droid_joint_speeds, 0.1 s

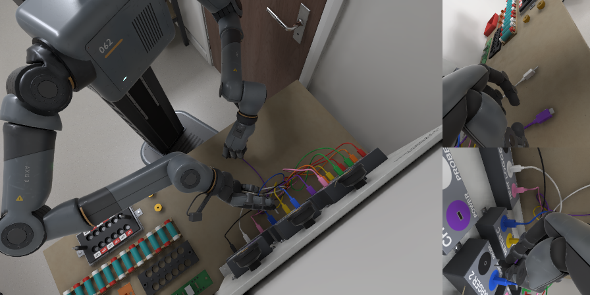R joints 32 68 -59 128 14 -47 -115, 591 -126 238, 92 39 -1, -1 0 -100, 2, tips 15 36 124, 24 54 125, 6 55 125, -13 42 57. L joints 9 33 -45 120 46 -59 -41, 416 1 44, 19 -8 -98, -1 100 -9, 13, tips 17 -26 108, 26 -66 109, 6 -44 74, -13 -40 67. Torso joints 739. Base. Camera 587 -229 911, -25 23 -94, 82 56 -8

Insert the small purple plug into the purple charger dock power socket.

[0.00, 0.00, 0.00, 0.00, 0.00, 0.00, 0.00, 1.00, 0.000, 0.000, 0.000, 0.000, 0.000, 0.000, 0.000, 0.000, 0.000, 0.000, 0.000, 0.000, -0.02, 0.00, -0.01, 0.00, -0.02, 0.01, 0.00, 0.87, 0.000, 0.000, 0.000, 0.000, 0.000, 0.000, 0.000, 0.000, 0.000, 0.000, 0.000, 0.000, 0.000, 0.000, 0.000, 0.00]
